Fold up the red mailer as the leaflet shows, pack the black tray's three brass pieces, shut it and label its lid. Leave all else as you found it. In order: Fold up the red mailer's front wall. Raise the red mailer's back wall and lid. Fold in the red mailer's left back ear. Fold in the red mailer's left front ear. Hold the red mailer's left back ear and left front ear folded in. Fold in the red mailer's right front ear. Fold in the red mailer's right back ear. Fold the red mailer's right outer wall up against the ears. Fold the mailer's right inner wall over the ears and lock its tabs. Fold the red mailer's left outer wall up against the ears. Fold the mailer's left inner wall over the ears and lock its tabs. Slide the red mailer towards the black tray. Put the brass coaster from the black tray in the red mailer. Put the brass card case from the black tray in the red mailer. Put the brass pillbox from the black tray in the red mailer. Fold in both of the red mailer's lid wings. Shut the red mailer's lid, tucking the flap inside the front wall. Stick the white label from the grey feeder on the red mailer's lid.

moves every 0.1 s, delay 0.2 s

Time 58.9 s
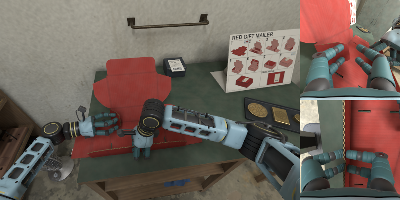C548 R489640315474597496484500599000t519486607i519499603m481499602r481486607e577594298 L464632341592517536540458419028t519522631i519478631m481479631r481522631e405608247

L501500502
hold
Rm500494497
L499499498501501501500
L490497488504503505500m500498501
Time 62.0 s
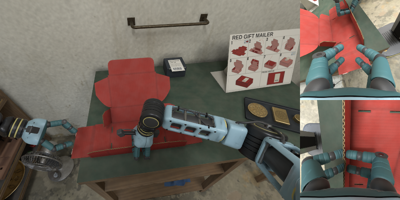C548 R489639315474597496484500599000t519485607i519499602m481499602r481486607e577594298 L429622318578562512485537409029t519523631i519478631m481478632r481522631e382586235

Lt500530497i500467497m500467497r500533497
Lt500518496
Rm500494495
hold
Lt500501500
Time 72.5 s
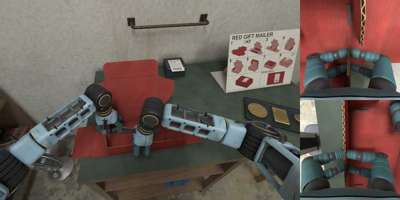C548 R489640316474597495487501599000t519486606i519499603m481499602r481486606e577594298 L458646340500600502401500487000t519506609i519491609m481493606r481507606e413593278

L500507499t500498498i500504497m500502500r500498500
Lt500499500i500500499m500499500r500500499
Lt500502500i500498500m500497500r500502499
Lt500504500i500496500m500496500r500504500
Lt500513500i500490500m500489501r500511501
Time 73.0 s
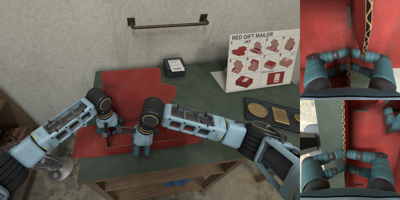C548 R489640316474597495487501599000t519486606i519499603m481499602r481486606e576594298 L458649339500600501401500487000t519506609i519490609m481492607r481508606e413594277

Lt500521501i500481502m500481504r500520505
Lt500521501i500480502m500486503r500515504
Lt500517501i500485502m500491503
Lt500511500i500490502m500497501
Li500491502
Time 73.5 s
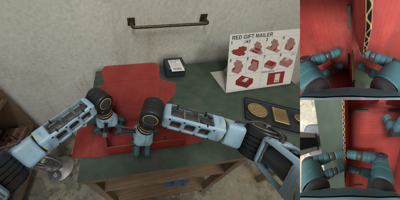C548 R489640316474597495487501599000t519486606i519499603m481499602r481486606e577594298 L458649339500600501401500487035t519525610i519474610m481476610r481524610e413594277

L500494499t500510500r500502501
L500482497i500491502
L499465494500500500500t500504501i500493502
L498449492t500501500i500500499
L498445491i500501498
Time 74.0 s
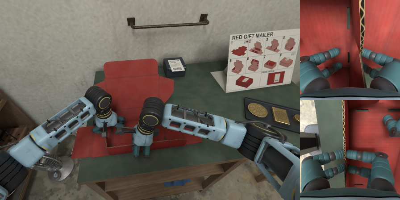C548 R489640316474597495487502599000t519486606i519499603m481499602r481486606e577594298 L458646338500600501401500487038t519526610i519472612m481474610r481526611e413593277

L498450492i500502498
L499464494e492484506
L499480496
hold
hold
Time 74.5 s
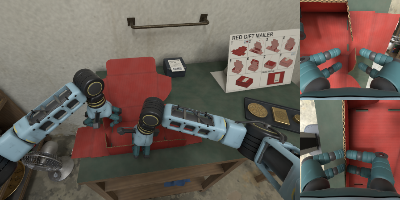C548 R489640316474597495487501599000t519486606i519499603m481499602r481486606e577594298 L457626335500600501401500487036t519526610i519474611m481474610r481527611e408588278

L501499500
hold
L501501500
L500509499
L500519497
L499530495
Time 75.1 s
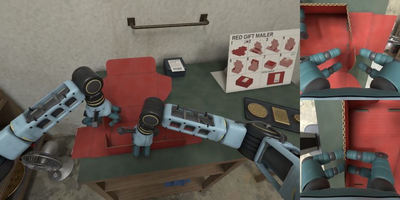C548 R489640316474597495487501599000t519486606i519499603m481499602r481486606e577594298 L457626334500600500401500487036t519526610i519474611m481474610r481527611e407586279

L499537493
L498536493
L500530494
L506519498
L512509500
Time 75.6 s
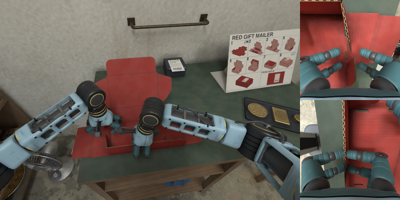C548 R489640316474597495487501599000t519486606i519499603m481499602r481486606e577594298 L456638332500600500401500487036t519526610i519474611m481474610r481527611e407590275

L511502501
hold
hold
Lt500496499i500504499m500504499r500497499
Lr500497499
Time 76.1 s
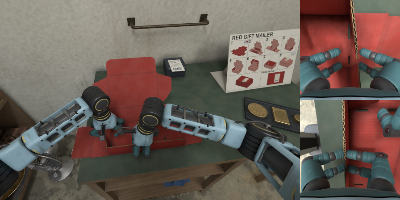C548 R489640316474597495487501599000t519486606i519499603m481499602r481486606e577594298 L459642332500600500401500487036t519526610i519474611m481474610r481527611e408592275

Lr500497498
Lt500494499i500504499m500506499r500497498
Li500506499r500497499
Lt500495500m500505500r500495500
Lt500495500i500505500m500505500r500495500
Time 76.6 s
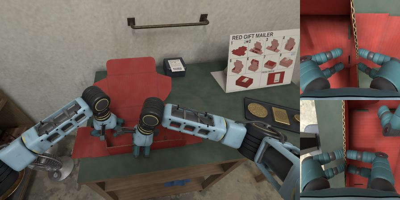C548 R489640316474597495487501599000t519486606i519499603m481499602r481486606e577594298 L459642332500600500401500487026t519520609i519478610m481479609r481523609e409592275

Lt500495500i500505500m500505500r500495500
Lt500495500i500505500m500505500r500495500
Lt500495500i500505500m500505500r500495500
Lt500495500i500505500m500505500r500495500
Lt500495500i500505500m500505500r500495500
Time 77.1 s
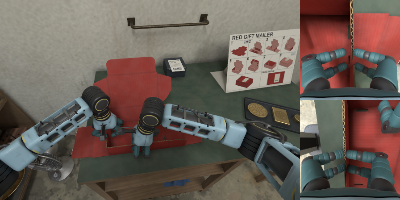C548 R489640316474597495487501599000t519486606i519499603m481499602r481486606e577594298 L459642332500600500401500487011t519513609i519486609m481487609r481517609e408592275

Lt500495500i500505500m500505500r500495500
Lt500495500i500505500m500505500r500495500
Lt500500499i500500499m500504500r500495500
Lt500499499i500501499m500501500r500499500
Lt500497498i500504497m500502498r500498498
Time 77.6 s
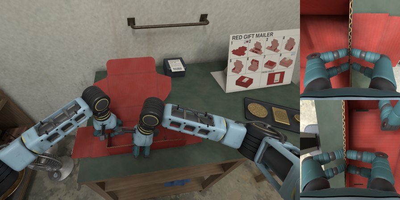C548 R489640316474597495487501599000t519486606i519499603m481499602r481486606e577594298 L459642332500600500401500487000t519507610i519491610m481494610r481510610e408592275

Lt500495497i500507496m500505496r500495496
Lt500495496i500509494m500507494r500493494
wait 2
R502506500 L502503498i500507495m500505496r500494496
R502506499 L503507496
R502506498 L503510495
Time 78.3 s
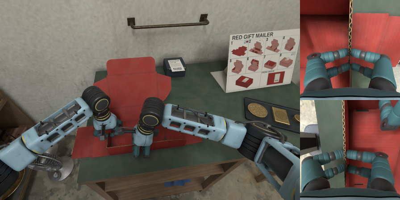C548 R489640316474597495487501599000t519486606i519499603m481499602r481486606e577594298 L459642332500600500401500487000t519506609i519492609m481495608r481509608e409592275

R502506497 L503513493
R502506496 L502516493
R502506495 L502518493
L502518495t500497500i500506498r500495497
L502518496
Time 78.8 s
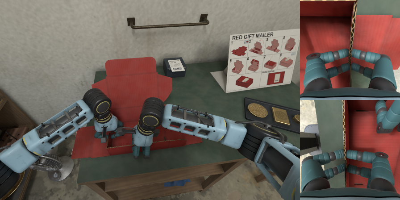C548 R489640315474597495487501599000t519486606i519499603m481500602r481486606e577595297 L460644331501600500401501487000t519506607i519492607m481495608r481509608e409593274

L501517497
L500516498
Rt500505497m500494498r500510495 L500514498
L500513499
hold
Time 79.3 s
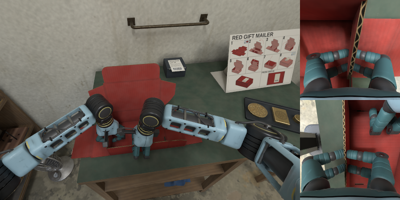C548 R489640315474597495487501599000t519486606i519500603m481500602r481487606e577595298 L461649329500600500401500488000t519506608i519492607m481495608r481509608e409595273

Lt500496498i500507497
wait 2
R502505497t500503499i500497499m500497499r500505497 Lt500493496i500510494m500509493r500491494
R502503497t500501500i500501500m500501500r500500499 Lt500490494i500514490m500513489r500486490
Rt500498500i500502500m500502500r500498500 Li500515490
R502500497t500496500i500504500m500504500r500496500 Lm500513489r500486490
R504487497502499501500t500493501i500512503m500513503r500493501
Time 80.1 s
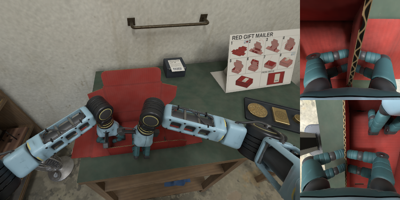C548 R490640315475597495487502599000t519486607i519501603m481501603r481487607e577595298 L461650329501600501401501487000t519505606i519493606m481495607r481508606e409595273

R507470497505496502500i500518505m500517505r500495502e511488505
R519460497508488505500t500499502i500518505m500516505r500498502
R533460495510479508500t500503502i500506504m500505505r500503502
R548468492512469510500t500504501i500499502m500499502r500504501
R558477490513462512500t499500500i500499500m500500501r500501500
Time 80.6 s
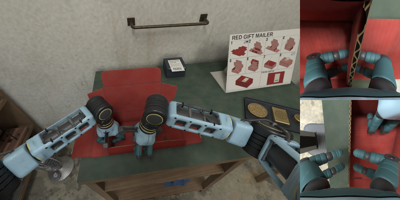C548 R492632314473596498482497598021t519480608i519517607m481517607r481481608e581592299 L461651329501600501401501487000t519505606i519493606m481495606r481508606e409595273

R563485490514458513500t500503498i500494497m500494497r500505497
R562492490514457514500t500501500i500499500m500499500r500501500
R555505492517458515500t500505497i500493496m500493496r500507496
R546520495520459516500t500508495i500489493m500489493r500511493
R538533497522461518500t500501499i500498499m500498499r500502499
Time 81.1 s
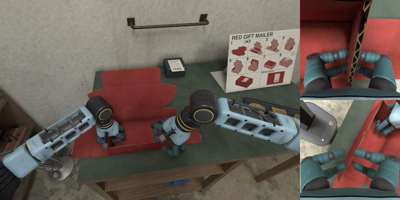C548 R514622311457590498439472574015t518484608i519515608m481515608r481485608e609580285 L460651329500600501401501487000t519505606i519493606m481495606r481508606e409595273

R534541499524463518500t500497503i500504503m500504503r500495503
R532545500525464519500m500507505r500493505
R530544503524466518500
R518532518518475513500i500502502
R504518533
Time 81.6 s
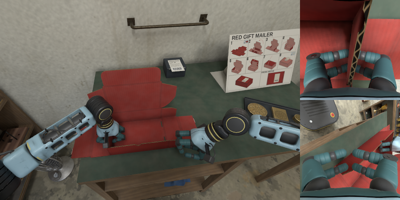C548 R531634309437577494423438517012t518485608i519513607m481513607r481487607e622568268 L460651329500600501401501487000t519505606i519493606m481495606r481508606e409595273

R489508543
R480504544
R469501537e475526529
R460497529
R453493520
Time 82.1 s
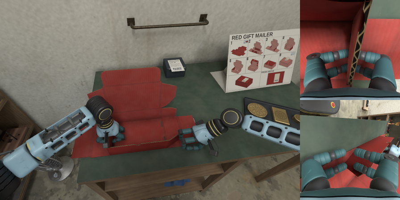C548 R532643321429570490431429491014t518485609i519515609m481515609r481485609e617578272 L460651329500600501401500487000t519505606i519493606m481495606r481508606e409595273

R452492513
R459497503
R467503495
R480506493
hold
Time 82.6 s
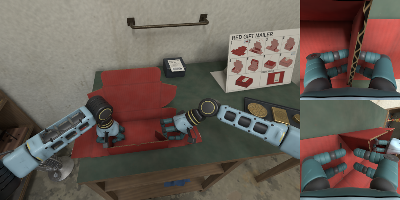C548 R515641330430570490430429491014t518485609i519515609m481515609r481485609e606586283 L460650329500600500401500487000t519505606i519493606m481495606r481508606e409595273

hold
R500500499
hold
hold
hold
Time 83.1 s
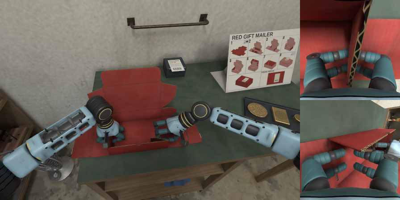C548 R510642328430571491430429491014t518485609i519515609m481515609r481485609e604588284 L460650329500600500401500487000t519505606i519493606m481495606r481508606e409595273

R502500502i500501500
R513499511
R528498521
R546499532
R558500538
R562500543i500499500
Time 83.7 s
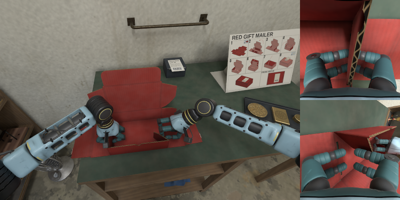C548 R515642332430571491430429491015t518485609i519516609m481515609r481485609e605587284 L460650329500600500401501487000t519505606i519493606m481495606r481508606e409595273

R559500548e495493512
R546500556
R530500559
R515500544
hold
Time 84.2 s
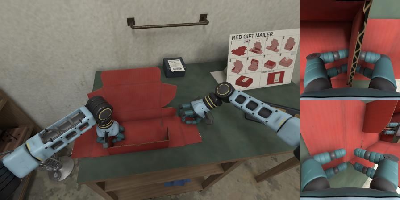C548 R539642352429570491431429491014t518485609i519515609m481515609r481485609e605585286 L460650329500600501401500487000t519505606i519493606m481495606r481508606e409595273

R501500507
hold
hold
hold
hold
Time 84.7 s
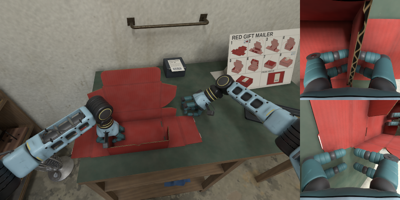C548 R542642360430570491430429491014t518485609i519515609m481515609r481485609e597585293 L460650329500600500401500487000t519505606i519493606m481495606r481508606e409595273

R499500500
R498500501
hold
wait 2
R492501520
R483501536
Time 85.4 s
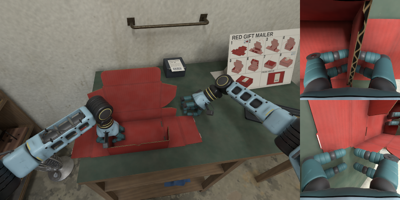C548 R541642361430571491430429491014t518485609i519515609m481515609r481485609e597585294 L460650329500600500401500487000t519505606i519493606m481495606r481508606e409595273

R470500538
R463499524
R468499502
R479500483
R492502464e542510474
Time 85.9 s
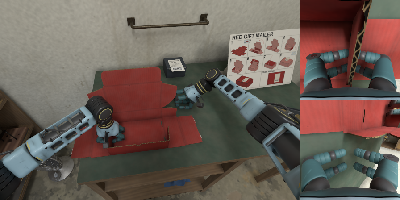C548 R532642371430570490430429491014t518485609i519515609m481515609r481485609e582583303 L461650329500600501401501487000t519505606i519493606m481495606r481508606e409595272

R496503450e550508467
R488503445
R474501447
R461496455
R453492464
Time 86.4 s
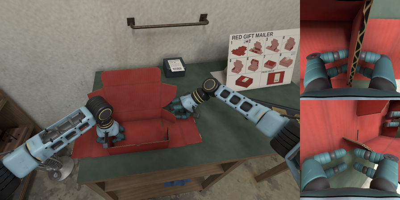C548 R526643355430571492429430491014t518485609i519515609m481515609r481485609e595587294 L460650329500600500401500487000t519505606i519493606m481495606r481508606e408595272

R455496479i500501500 L500508499
R461502492
R474505500
Rm500501501
hold
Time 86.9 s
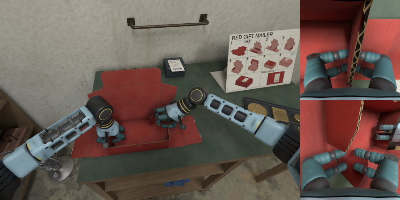C548 R509642344430571491430429491014t518485609i519515609m481515608r481485609e596589291 L460650329500600500401500487000t519505606i519493606m481495606r481508606e409595273

hold
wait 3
R501500500t500498500i500502500m500503501r500497500
R506499500m500504501
R513498499t500495500i500505500m500507501r500494500
R526495501500500501500m500507500r500496500
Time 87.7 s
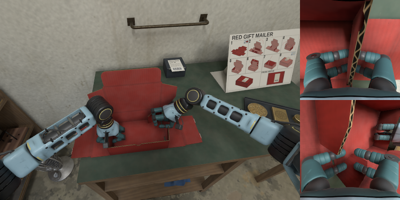C548 R507642345430571491430429491016t518484609i519516609m481516609r481484609e594590292 L461650329500600500401500487000t519505606i519493606m481495606r481508606e409595273

R539492502500500502500t500495500i500505500m500508500r500494500e522489490
R550490501499500503500t500496500i500504500m500507499
R555490498499500504500t500495501i500505501m500507500r500495501
R558491495499500504500m500502500
R558491494499500504500t500497502i500504502m500502502r500496502
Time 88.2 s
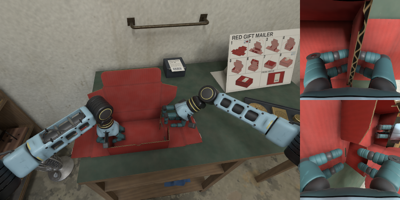C548 R521639345428569491432428491029t518477609i519522609m481525610r481477609e601587288 L460650329500600500401500487000t519505606i519493606m481495606r481508606e409595273

R551491495499499505500
R542491495499499506500t500497503i500503503m500503503r500497503
R535492496499500507500t500498502i500502502r500498502
R532492496499500507500t501495504i500506504m500505504r500494504
R525495498499500508500r500495504
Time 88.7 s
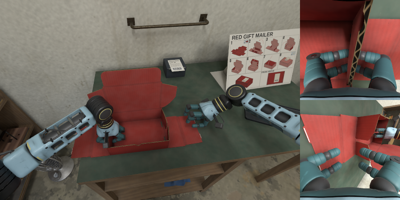C548 R543635342423563490437423492039t518472612i519527612m481528612r481473612e611582280 L460650329500600500401500487000t519505606i519493606m481495606r481508606e409595273

R516497499499500509500t500494504i500508506m500508506r500492506
R510500500498500509500t500494505
R508500501498500509500t500494505i500507507m500507507r500493507
R508500502499500508500t500494506i500505506m500505506r500495506
R509500502499500508500t500496506i500505507m500505507r500495507e497502503
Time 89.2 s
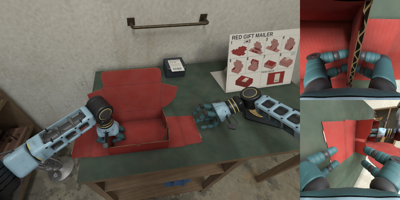C548 R552633342416553490447415493055t519464618i519536619m481536618r481464618e614581276 L460650329500600500401500487000t519505606i519493606m481495606r481508606e409595273

R509500501499500508500t500495509i500504508m500504508r500496508e497502504
R508500501499500508500t500497506i500503506m500503506e495505504
R505500500499499506500
hold
R500500500500500501500
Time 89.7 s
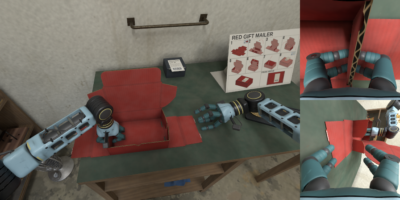C548 R556633342410542489458409494070t519457629i519543629m481543629r481457629e612583277 L460651329500600500401500487000t519505606i519493606m481495606r481508606e409595273

hold
hold
hold
R498506499
R496512499
R495513499499500501500
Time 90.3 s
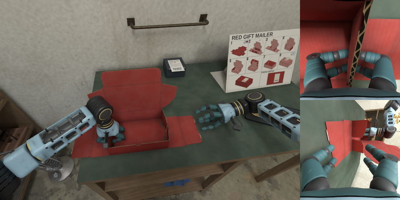C548 R556633342409540488460409494070t519457629i519543629m481543629r481457629e611584278 L460651329500600500401500487000t519505606i519493606m481495606r481508606e409595273

R495509499
R493504499500500502500
R491502499500500503500
R492500499500500505500t499499500
R496499499499500507500r500498500
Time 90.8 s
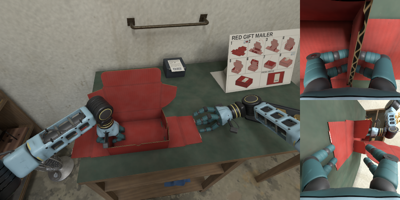C548 R554637342409539488461408495069t519458629i519543629m481543629r481458630e610586278 L460651329500600501401500487000t519505606i519493606m481495606r481508606e409595273

R497496500499500510500t499498501
R498493500498500512500
R498488500498499515500
R497484500498499517500t500502500
R495481499498500519500t500504500r500503500
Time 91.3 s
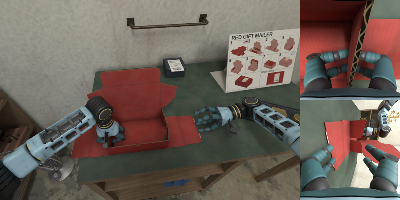C548 R554635342405529488471404496073t518454629i519543629m481543629r481454629e608588278 L460651329500600500401500488000t519505607i519493606m481495606r481508606e408595273

R492481499498500519500t500505500r500504500
R488481498497500518500t500505501r500505501e487516499
R484483497498500516500t500504501e488518497
R480485497498500512500e492515493
R478487496499500506500e497511491
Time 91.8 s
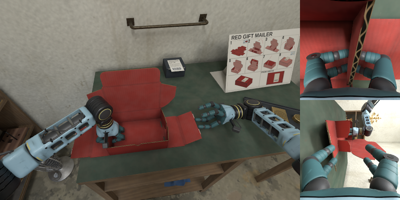C548 R554627342401506487494400499068t518459629i519543629m481543629r481460629e604592280 L460651329500600500401500488000t519505606i519493606m481495606r481508606e408595273

R475490496500500500500t500495500r500495500e501507489
R473493496501500494500t500493500r500493500e505503489
R471497496502500488500t500492500r500491500
R471501495502500484500t501487502i500503502m500503502r500486502
R478511495502500483500t501484503r500483502
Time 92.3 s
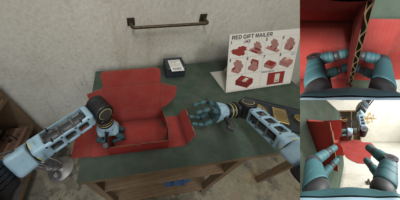C548 R546621341401504487496400499063t518464629i519543629m481543629r481464629e604595276 L460650330500600501401500488000t519505606i519493606m481495606r481508606e408595273

R488520494502500484500t501479501i500505501m500505501r500478501
R498528493501500486500t500474500r500474500
R502531493500501489500t500471498i500504500m500504500r500472498
R500523495501501493500t500497499r500485497
R497519495i500504500m500504500r500492498
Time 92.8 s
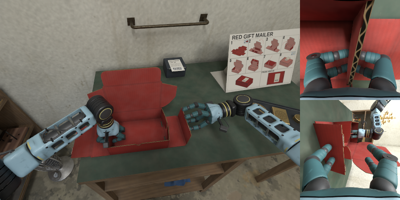C548 R540627339404526487474404496086t519445631i519548631m481548631r481447631e608592274 L460650329500600500401500488000t519505606i519493606m481495606r481508606e409595273

R492513495500500500500t500507501r500501500
R490506495499500504500r500506501
R491497494499500507500t500504501r500504501
R494487495498500510500r500503500
R494479496498500511500
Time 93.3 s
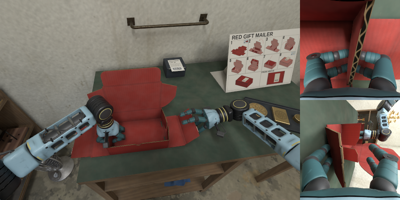C548 R538633337405528488472404496089t519447631i519552631m481552631r481446631e607594273 L460650329500600500401500488000t519505606i519493606m481495606r481508606e409595273

R492475497498499512500r500503500e499501499
R489475498498499513500t499503500e498502499
R487477498499500513500
R482482498499500512500r500502501
R477486497499500510500t500502500
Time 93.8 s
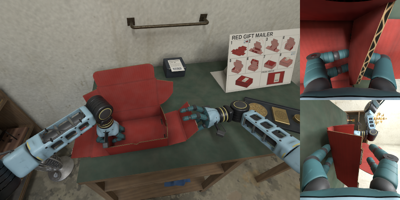C548 R535624335402513487487401498087t518448631i519552631m481552631r481448631e607595272 L460650329501600500401501488000t519505607i519493606m481495606r481508607e409595273

R471492497498500509500
R469496496498500509500r500501500
R476499497
R484500498t501503501
Ri500498501
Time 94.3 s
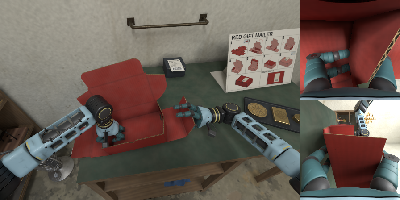C548 R526620334401499487501400500090t518447630i519553631m481552631r481446631e603599272 L460650330501600500401501488000t519506607i519494605m481496606r481508607e408595273

Rr500504501
Rt500505501r500505501
Ri500497501
Rt500506502r500506501
hold
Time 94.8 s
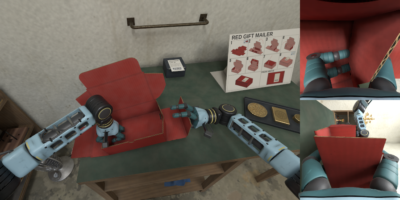C548 R524620334401497487503400501091t519446631i519553631m481552631r481446631e601601272 L460650330501600500401501488000t519506607i519494605m481496605r481508607e408595273

R501502500r500506501
R505506501501500499500t500506501i500497501r500506501
R512510502501500497500t500504500i500494501m500495501r500507501
R520514503501500494500t500508500i500487501m500486501r500514501
R527518504501500491500t500512501i500480501m500479501r500522501
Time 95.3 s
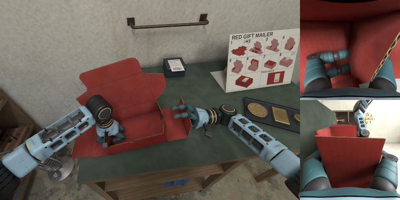C548 R525621334401498487502400500088t519448632i519552631m481552631r481447631e601601271 L460650330501600500401501488000t519506607i519494605m481496606r481508607e409595273

R529520504502500488500t500509501i500487501m500485501r500516501e511487502
R528520504502500486500t500502500i500499500m500497500r500507500
R525519503502500486500t500496500i500505500m500506500r500500499
R522515503501500487500t500491499i500515499m500518499r500487499
R519510502502500489500r500486498
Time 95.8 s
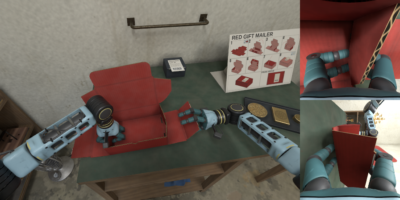C548 R536629336402513487487401498066t519456632i519538632m481535632r481459632e604597272 L460650329500600500401500488000t519505606i519493606m481496606r481508607e409595273

R514505502501500491500m500511499r500487498
R509503501501500494500i500504499
R504501501r500500501
Rr500503501
R500500500r500503501
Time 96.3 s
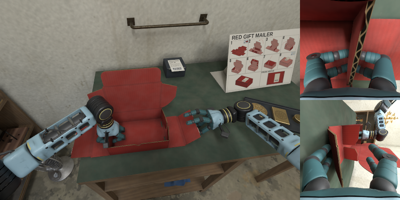C548 R543633336404527487473404496087t519448631i519552631m481551631r481444630e608594272 L460650329500600501401500487000t519505606i519493606m481495606r481508606e409595273

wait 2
R495499499r500501500 L499509499
R490499498
R487499498500500501500 L499510499
R488498498500500502500 L499511499
R492493499499500504500
